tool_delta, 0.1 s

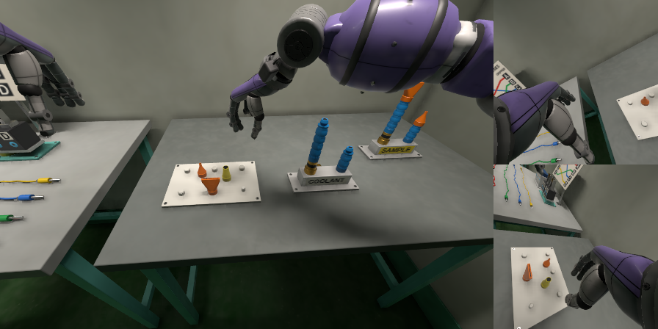R -2 225 404, -1 100 -1, -73 -1 68, 37, tips 15 21 124, 24 73 125, 6 73 126, -10 40 66. L -316 133 301, 0 100 0, 30 0 -95, 96, tips 15 12 123, 21 -106 124, 4 -106 125, -13 -107 122. Camera 395, 0 64 77, 100 0 0

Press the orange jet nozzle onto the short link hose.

R530538528500500511501t500500500i500500500r500500500 L500500500
